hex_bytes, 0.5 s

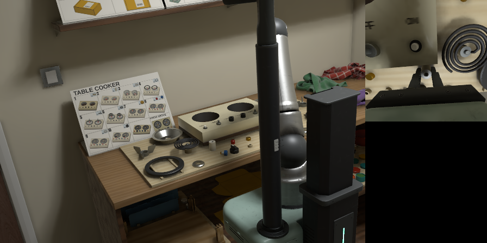R 349 648 1537, 0 100 0, 90 0 43, 25. Base. Camera 690, -4 36 93, 99 11 0

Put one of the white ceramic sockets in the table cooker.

8117FC676800800800FFF800800800
